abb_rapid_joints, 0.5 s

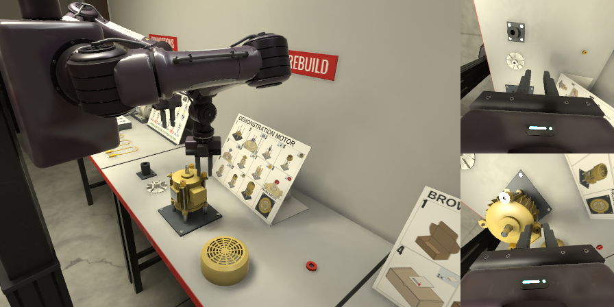R joints 97 28 -112 112 -70 -2 126, 397 -84 179, 0 -1 -100, 74 -68 1, 26. L joints 117 45 -129 106 -67 13 -129, 475 242 241, 0 0 -100, 100 -10 0, 26. Torso joints 858. Base. Camera -110 -711 635, 64 64 -43, 71 -70 2
T_ROB_R: MoveAbsJ [96.7,27.5,-112.3,112.1,-70.2,-2.1,125.8], vmax, fine, tool0;
T_ROB_R: g_MoveTo 25.7;
T_ROB_L: MoveAbsJ [117.4,45.0,-129.1,105.6,-66.6,13.1,-128.8], vmax, fine, tool0;
T_ROB_L: g_MoveTo 25.7;
Set_torso [857.8];
Set_base [0.0,0.0,0.0];

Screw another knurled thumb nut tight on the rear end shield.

T_ROB_R: MoveAbsJ [103.3,25.1,-119.9,113.4,-63.3,1.3,61.3], vmax, fine, tool0;
T_ROB_L: MoveAbsJ [117.5,45.0,-129.1,105.7,-66.7,13.1,-128.8], vmax, fine, tool0;
Set_base [-0.2,0.1,0.0];
